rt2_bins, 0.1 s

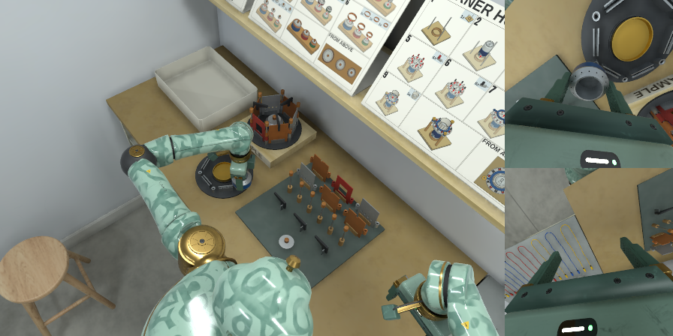R 402 -89 323, 0 0 -100, 0 100 0, 110. L 309 542 91, 0 -1 -100, 56 83 -1, 65. Base. Camera 21 -150 1169, 25 53 -81, 90 -45 -1

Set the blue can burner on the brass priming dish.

0 128 128 128 128 128 128 0 124 145 127 128 128 128 128 128 128 128
